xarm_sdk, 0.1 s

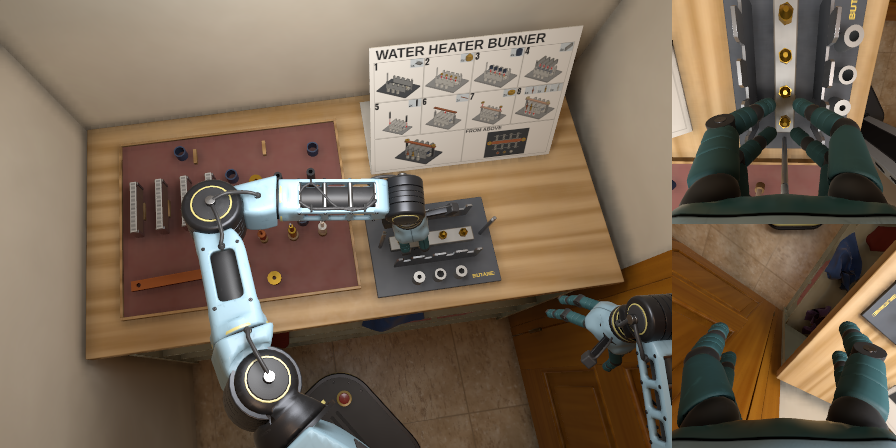R 547 -77 135, 0 0 -100, 0 100 0, 112, tips 19 -66 131, 19 66 131, -19 66 131, -19 -66 131. L 466 281 87, 17 -12 -98, -58 -82 0, 16, tips 19 16 131, 19 -16 131, -19 -16 131, -19 15 130. Base. Camera 150 175 1077, 21 22 -95, 73 -68 0
right.set_servo_cartesian([547.2, -77.5, 134.8, -180.0, -0.1, -180.0])
right.set_gripper_position(850)
right.move_thumb(18.6, -65.9, 131.2)
right.move_index(18.6, 65.7, 131.2)
right.move_middle(-18.6, 65.7, 131.2)
right.move_ring(-18.6, -65.7, 131.2)
left.set_servo_cartesian([466.3, 280.7, 87.1, -179.8, -12.0, -35.3])
left.set_gripper_position(125)
left.move_thumb(18.6, 16.5, 131.3)
left.move_index(18.6, -16.2, 130.9)
left.move_middle(-18.6, -16.1, 131.3)
left.move_ring(-18.6, 15.2, 130.1)
base.move(0.0, 0.0, 0.0)

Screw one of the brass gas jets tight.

right.set_servo_cartesian([547.2, -77.6, 134.5, -180.0, -0.1, -180.0])
left.set_servo_cartesian([466.4, 280.3, 111.0, -179.9, -11.9, -35.3])
left.set_gripper_position(128)
left.move_thumb(18.6, 16.8, 130.6)
left.move_index(18.6, -16.3, 130.9)
left.move_middle(-18.6, -16.0, 131.0)
left.move_ring(-18.6, 16.4, 130.7)
